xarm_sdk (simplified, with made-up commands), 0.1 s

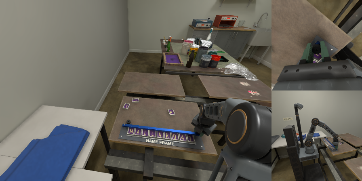R 451 -121 49, 12 -12 -99, -71 -71 -1, 24. Base. Head 9 37. Camera 26 179 628, 78 12 -61, 15 -99 0
arm.set_servo_cartesian([451.0, -121.2, 48.9, -179.7, -9.7, -45.2])
arm.set_gripper_position(216)
base.move(0.0, 0.0, 0.0)
head.move(8.6, 37.5)

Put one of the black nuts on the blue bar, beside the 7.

arm.set_servo_cartesian([451.1, -121.2, 47.8, -179.7, -9.7, -45.1])
arm.set_gripper_position(178)
head.move(8.5, 37.6)
